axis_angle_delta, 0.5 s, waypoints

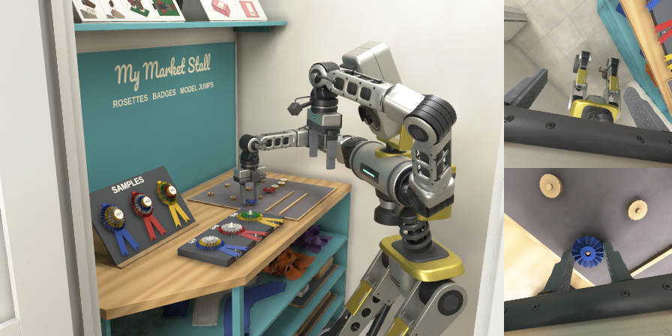R 366 -431 893, 0 0 -100, -95 -31 0, 43. L 313 135 1192, 0 0 -100, 0 -100 0, 110. Base. Camera 789 1346 1533, -23 -93 -27, -97 24 0

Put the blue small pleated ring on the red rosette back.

right position: 0.9 1.9 4.4; gripper: 4.1
left position: 0.0 0.0 0.0
base: 0.0 0.0 0.0
